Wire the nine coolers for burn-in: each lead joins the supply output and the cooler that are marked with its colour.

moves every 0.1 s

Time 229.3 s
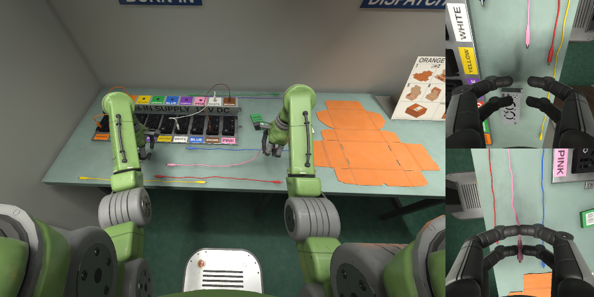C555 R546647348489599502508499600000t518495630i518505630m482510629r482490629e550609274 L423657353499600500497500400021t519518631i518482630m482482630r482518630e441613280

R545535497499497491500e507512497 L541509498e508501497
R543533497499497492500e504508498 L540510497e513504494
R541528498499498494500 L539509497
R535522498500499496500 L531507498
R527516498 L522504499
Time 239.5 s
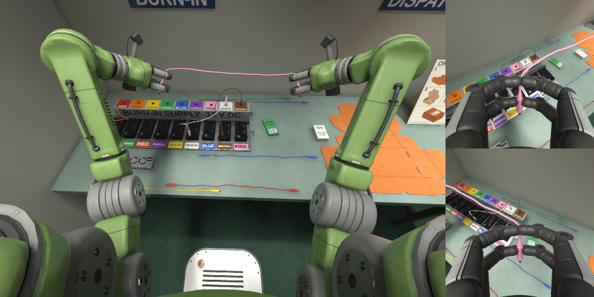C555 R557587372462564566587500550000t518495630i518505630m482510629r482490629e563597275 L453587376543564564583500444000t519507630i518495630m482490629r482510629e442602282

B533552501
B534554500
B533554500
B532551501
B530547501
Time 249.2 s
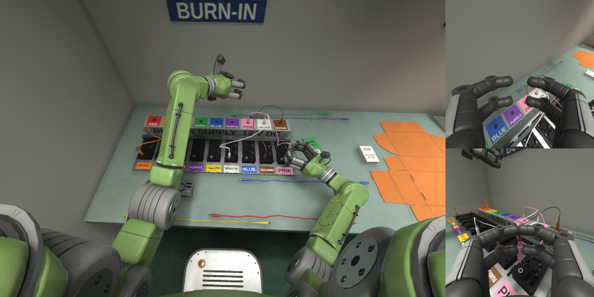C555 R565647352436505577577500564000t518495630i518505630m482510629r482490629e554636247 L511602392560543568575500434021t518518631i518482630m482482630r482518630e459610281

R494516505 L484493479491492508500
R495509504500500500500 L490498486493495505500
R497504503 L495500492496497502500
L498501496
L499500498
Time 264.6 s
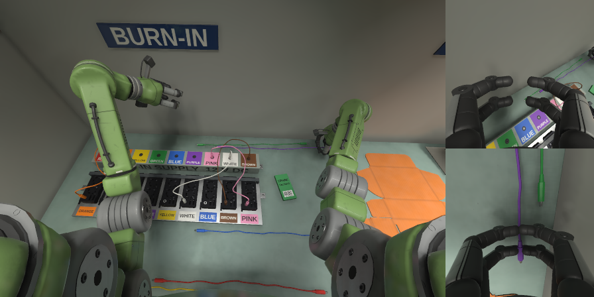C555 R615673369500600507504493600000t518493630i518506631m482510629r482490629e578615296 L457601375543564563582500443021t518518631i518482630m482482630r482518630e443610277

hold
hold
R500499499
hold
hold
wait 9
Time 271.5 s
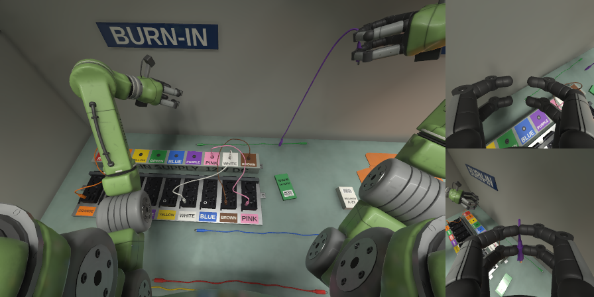C555 R574550355442550564574500568000t518493630i518505631m482510629r482490629e579578278 L457601375543564563582500443021t518518631i518482630m482482630r482518630e442610277

R499500498
hold
hold
hold
B499500500
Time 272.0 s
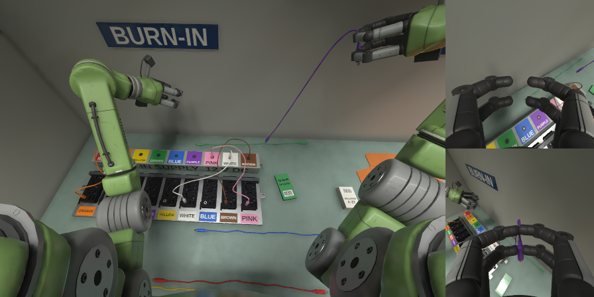C555 R574550355442550564574500568000t518493630i518505631m482510629r482490629e579578278 L457601375543564563582500443021t518518631i518482630m482482630r482518630e443610277

B494498500
B485496499
B474494499
B464492499
B455490499
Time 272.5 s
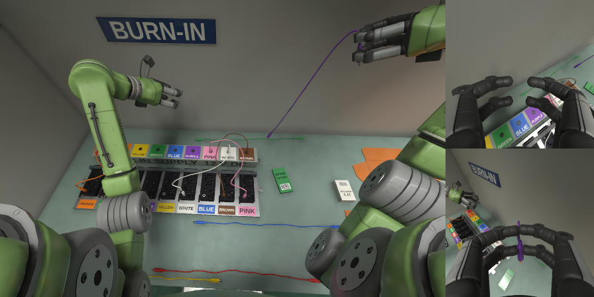C555 R574550354442551563574500568000t518493630i518505631m482510629r482490629e580578275 L457601373543564563582500443021t518518631i518482630m482482630r482518630e443610275

B448488498
B442487498
B438486498
B436485498
B436485498
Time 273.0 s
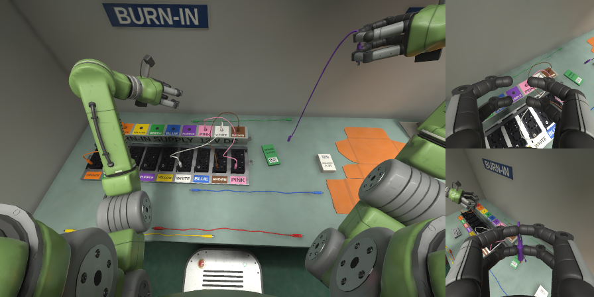C555 R574550355442550564574500568000t518493630i518505631m482510629r482490629e579578278 L457600375543564563582500443021t518518631i518482630m482482630r482518630e443610277

B436485498
B439486497
B443487498
B449488498
B456490499
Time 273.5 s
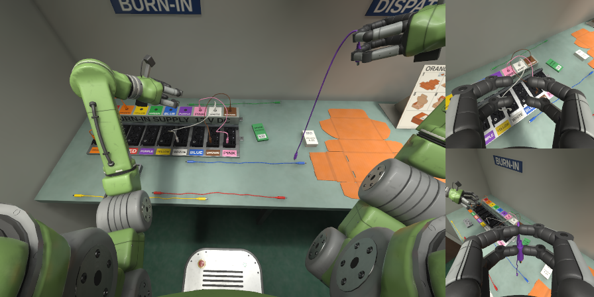C555 R574550356441550564574500568000t518493630i518505631m482510629r482490629e579578279 L457600375543564564582500443021t518518631i518482630m482482630r482518630e442610279

B465492499
B475494499
B485496499
R498501503 B494499500
hold
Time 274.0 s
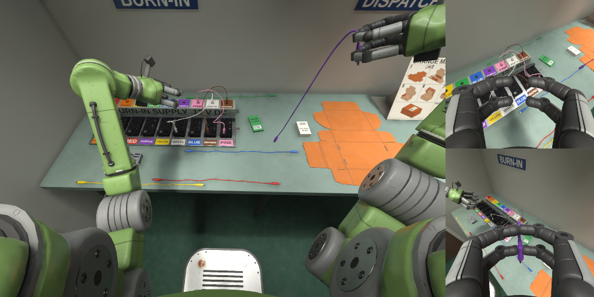C555 R574550356441550564574500568000t518493630i518505631m482510629r482490629e579578280 L457600375543564564582501443021t518518631i518482630m482482630r482518630e442610279

hold
hold
hold
hold
hold
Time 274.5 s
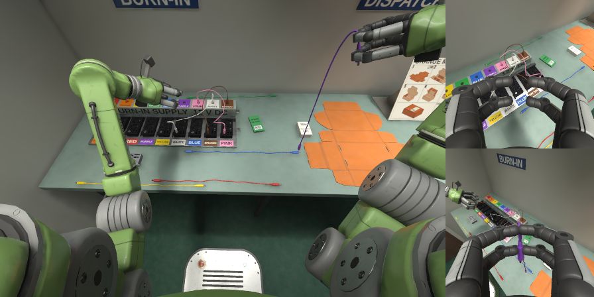C555 R574550355442550564574500568000t518493630i518505631m482510629r482490629e579578278 L457600375543564563582500443021t518518631i518482630m482482630r482518630e443610277

hold
hold
hold
hold
hold
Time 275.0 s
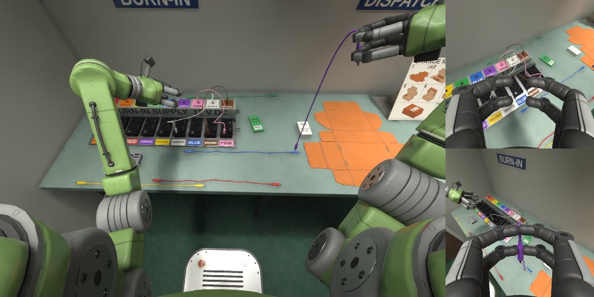C555 R574550355442550564574500568000t518493630i518505631m482510629r482490629e579578278 L457601375543564563582500443021t518518631i518482630m482482630r482518630e443610277

R487499497500499500500 L489504495499503503500
R472500497500498500500 L477511493497507506500
R454501498500496499500 L464518491495511509500
R440501498499495499500 L453524488493515513500
R434501497499494499500 L448527486493516514500
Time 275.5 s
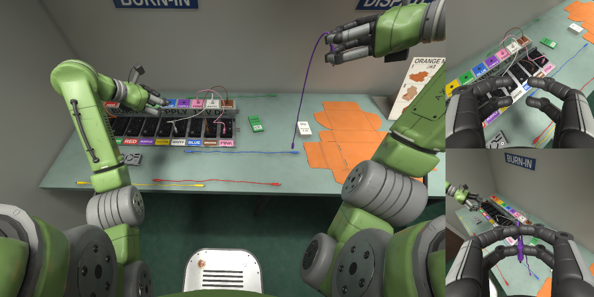C555 R559551355439551561571500570000t518493630i518505631m482510629r482490629e572583281 L445607372543572554574505433021t518518631i518482630m482482630r482518630e437606279

R435501496499494499500 L448526486493516514500
R437501496499494499500 L449526485492516515500
R438502496500494500500 L450526485492516515500
R438502496500494500500 L450527485492516515500e484488509
R437502496499495499500e469509523 L450527485493516515500e486485506
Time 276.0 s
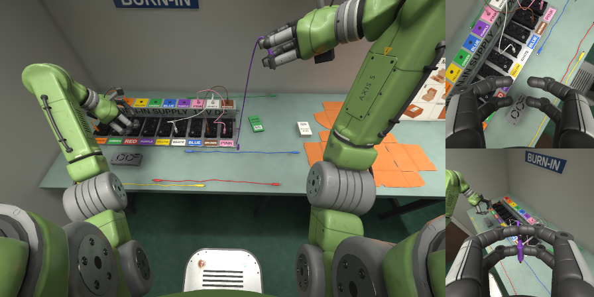C555 R520553353434553553562500578000t518493630i518505631m482510629r482490629e556588285 L414625363534590528544511411021t518518631i518482630m482482630r482518630e428600284

R437501496499495499500e467509525 L450527485493516515500e487487507
R437501497500494500500 L449528485492515515500e487492508
R438501497500494500500 L449527485493515516500e486498508
R438501496500494499500 L449527484493516516500
R439501496500494499500 L449526484493516516500
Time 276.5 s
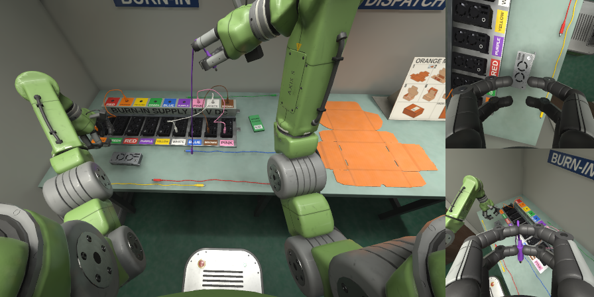C555 R485553352430555545554499584000t518493630i518505631m482510629r482490629e537588293 L386639354514599507512506401021t518518631i518482630m482482630r482518630e420596288

R438501496500495500500 L453524485493515515500
R438501497500495500500 L472515490496509510500
R438502497500494500500 L491505497
R440502497500494499500e463494505 Le501502501
R445506497499494498500e466495505
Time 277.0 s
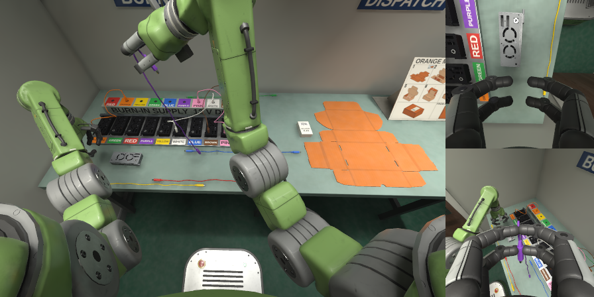C555 R450554350427557537545499589000t518493630i518505631m482510629r482490629e517585295 L372646350501600500497500400021t518518631i518482630m482482630r482518630e417601289

R466519497498494495500 L502498499
R493534498498493492500
R521539498498494491500
R540538499498495490500
R547536499498496490500
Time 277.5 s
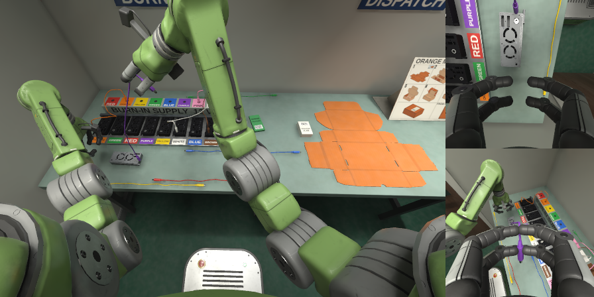C555 R447569349432568527535498594000t518493630i518505631m482510629r482490629e517590293 L372646350500600500498500400021t518518631i518482630m482482630r482518630e418601289

R545534499498496491500
R527521499498498494500
R510507499499499497500
hold
hold
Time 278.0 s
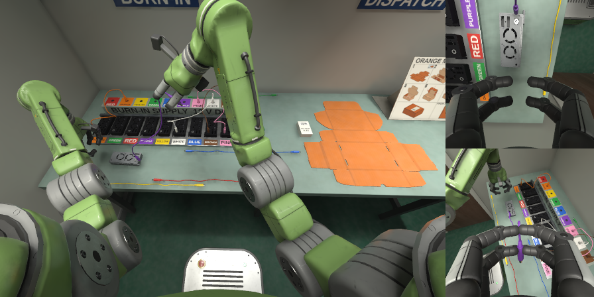C555 R461581349438575523531496595000t518493630i518505631m482510629r482490629e523593291 L372646350500600500498500400021t518518631i518482630m482482630r482518630e417601289

hold
hold
R503499499 L503498499
R504499499 L503498499
L503498499
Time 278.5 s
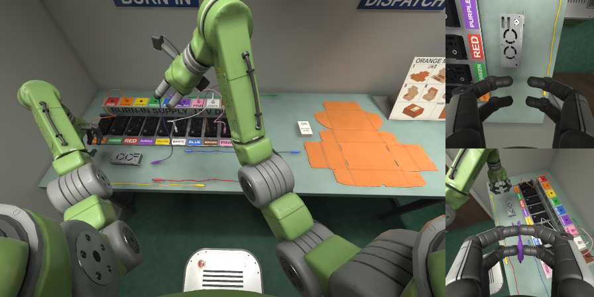C555 R462581349438575523531496595000t518493630i518505631m482510629r482490629e524593291 L372646350500600500498500400021t518518631i518482630m482482630r482518630e417601289

R502499499
hold
hold
R520514498499499496500
R540530498498497492500
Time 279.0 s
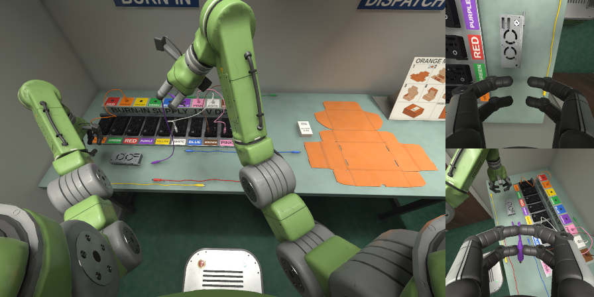C555 R465583349440577522530496595000t518493630i518505631m482510629r482490629e526594290 L373646350500600500498500400021t518518631i518482630m482482630r482518630e418601289

R547536498498496491500e524507484 Le498503501
R547536498498496490500e522506484 L503499499
R547537497498496489500 L509501498
R546538498498496489500 L517503498
R546537498497496490500 L528506498
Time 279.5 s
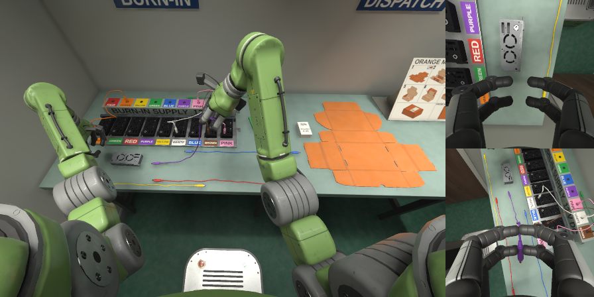C555 R490605348453587515522495597000t518493630i518505631m482510629r482490629e537600282 L376648350500600500498500400021t518518631i518482630m482482630r482518630e419604288

R547537498497497490500 L537508498
R547537498498497489500 L541508498
R547537497498496489500 L542508498e521511491
R546536497498496490500 L542508498e520511491
R545536498498497490500 L541509499e519508491
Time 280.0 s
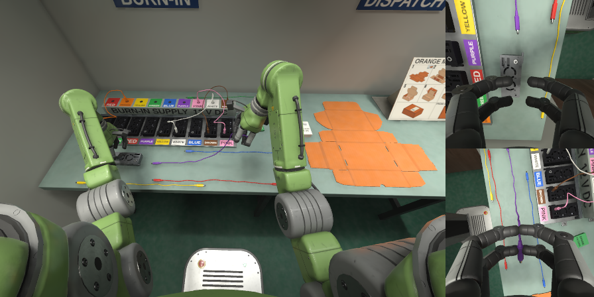C555 R516625347469595509514496599000t518493630i518505631m482510629r482490629e544605276 L397652349500600500498500400021t518518631i518482630m482482630r482518630e431610282

R545537498498497489500 L540509499e518506491
R546537498498496490500e504507498 L540509498e517508491
R546537498498496490500 L541508498
R546536497498497490500e508513495 L541509498
R546537497498497490500e507511495 L541509498
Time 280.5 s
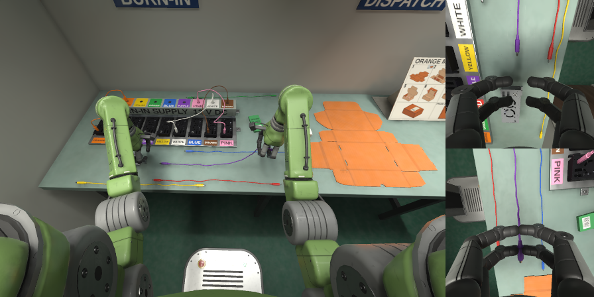C555 R541646346487599503507498600000t518493630i518505631m482510629r482490629e549611272 L420658349499600500498500400021t518518631i518482630m482482630r482518630e441614277

R545536498498497490500e507509495 L540509498
R543533498499497491500e507513497 L540509498e507502497
R542529498500498494500e504508499 L539508499e512504495
R535522498500499496500 L531506499
R528516499 L522505498
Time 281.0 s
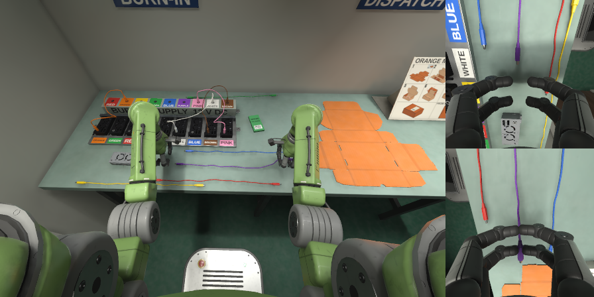C555 R564663345499600499503501600000t518493630i518505631m482510629r482490629e553616271 L440662348499600500498500400021t518518631i518482630m482482630r482518630e447616273

R517509499 L513503498
R509504499 L507501499
R504501499
L500500499
hold
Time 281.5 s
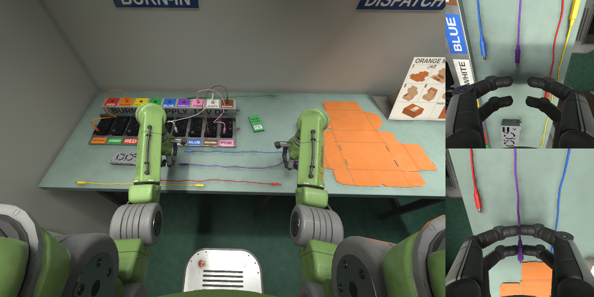C555 R570666345500600500503500600000t518493630i518505631m482510629r482490629e555617271 L444663348500600500498500400021t518518631i518482630m482482630r482518630e449616273

hold
R500500500
hold
hold
Re500509501
Re500509501 L499500499
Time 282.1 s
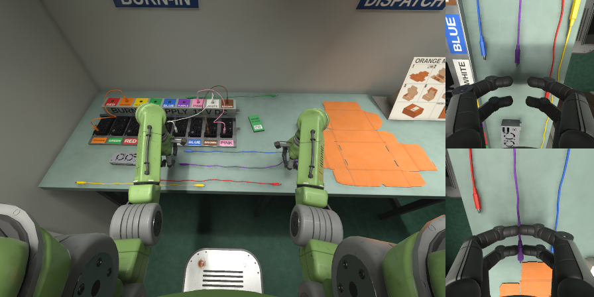C555 R570666345500600500503500600000t518493630i518505631m482510629r482490629e555618271 L444663348500600500498500400021t518518631i518482630m482482630r482518630e449616273

L498500499
hold
hold
hold
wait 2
L511503500
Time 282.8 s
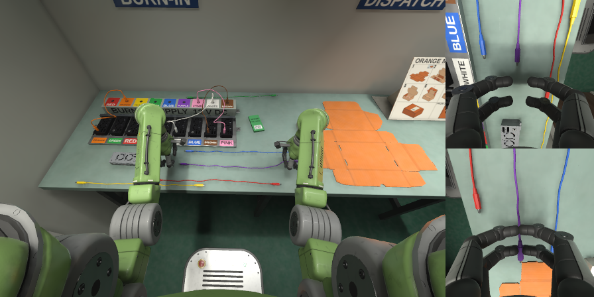C555 R570666345500600500503500600000t518493630i518505631m482510629r482490629e555619271 L444663348500600500498500400021t518518631i518482630m482482630r482518630e448616273

L524507500500501500500
L539511501500502500500
L547515501500502500500
L535517501
L516516500501501499500
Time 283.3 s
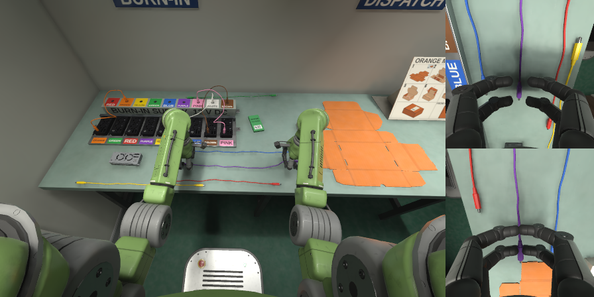C555 R570666345500600500503500600000t518493630i518505631m482510629r482490629e555619271 L461670349499600499495499400021t518518631i518482630m482482630r482518630e453618273

L503513499
L497508499
hold
L498500500
hold
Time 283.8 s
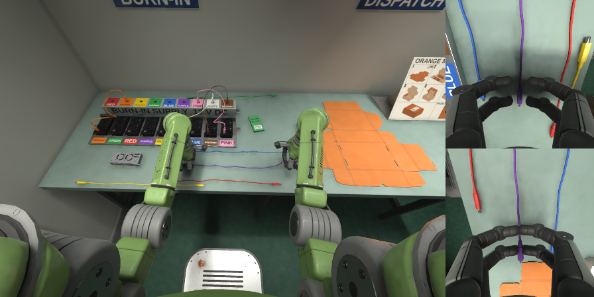C555 R570666345500600500503500600000t518493630i518505631m482510629r482490629e555619271 L462674349500600500495500400021t518518631i518482630m482482630r482518630e453620273

L500500499
hold
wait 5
L500501499
L501503498
L501506498
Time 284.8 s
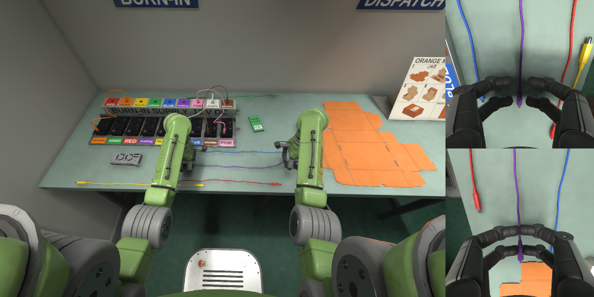C555 R570666345500600500503500600000t518493630i518505631m482510629r482490629e555619271 L462675349500600500495500400021t518518631i518482630m482482630r482518630e453620272

L500509499
L500509500
L500507499
L500503499500500500500
hold
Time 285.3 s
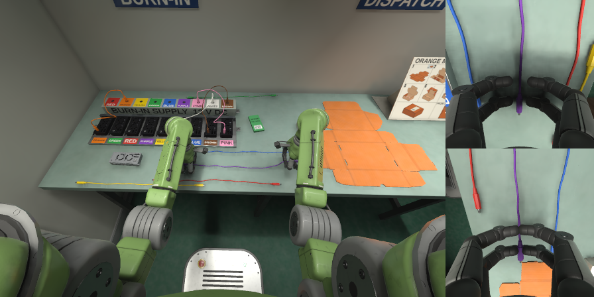C555 R570666346500600500503500600000t518493630i518505631m482510629r482490629e555619272 L462679349500600500495500400020t518518630i518482630m482482630r482518630e453622273

hold
Lt500498500i500502500m500502500r500498500
Lt500496500i500504500m500504500r500496500
hold
Lt500496501i500504501m500504501r500496501
Li500504501m500504501r500496501
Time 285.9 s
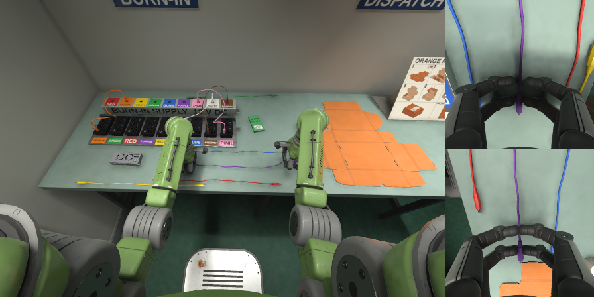C555 R570666346500600500503500600000t518493630i518505631m482510629r482490629e555619272 L462679349500600500495500400011t518514630i518486630m482486630r482514630e453621273

Lt500497500i500504500m500504500r500496500
Lt500497500i500505500m500505500r500495500
Lt500496500i500505500m500501500r500499500
Lt500496500i500505500
Lt500496500i500505500r500501500
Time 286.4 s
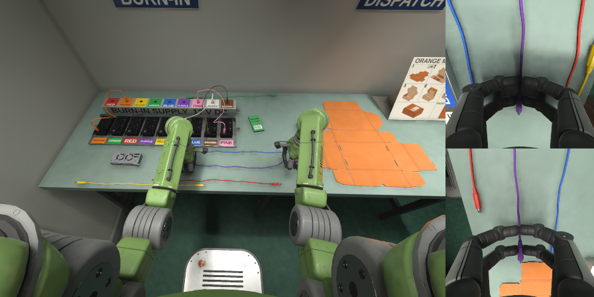C555 R570666346500600500503500600000t518493630i518505631m482510629r482490629e555619272 L462679349500600500495500400000t518509631i518492631m482488631r482512631e453621273

Lt500496500i500505500
Lt500496500i500505500
Lt500498500i500506500
Lt500493495i500512493m500511494r500488494
Lt500486489i500522483m500522486r500478486
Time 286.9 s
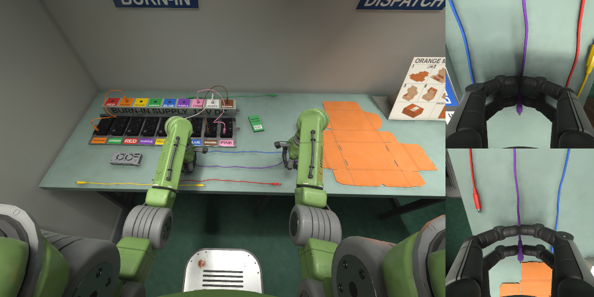C555 R570666346500600500503500600000t518493630i518505631m482510629r482490629e555619272 L462678349500600500495500400000t518507631i518494632m482489630r482511630e453621273

Lt500480483i500528474m500528478r500472478
Lt500481485
L500496498i500528476
L501491498
L502485499
